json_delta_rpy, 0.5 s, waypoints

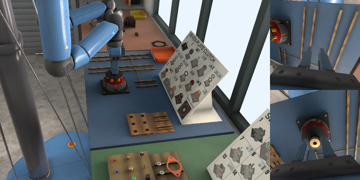R 310 -53 102, 0 0 -100, 21 98 0, 37. L 354 176 97, -7 -34 -94, 19 92 -34, 24. Base. Camera 5 -1035 697, 32 76 -57, 93 -36 4

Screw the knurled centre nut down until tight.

{"right": {"position": {"x": 0.0, "y": -0.1, "z": 0.0}, "rotation": {"roll": 0.0, "pitch": -0.4, "yaw": 58.6}}, "left": {"position": {"x": 0.1, "y": 0.2, "z": 0.1}}, "base": {"forward": -0.1, "left": 0.1, "turn_left": 0.0}}
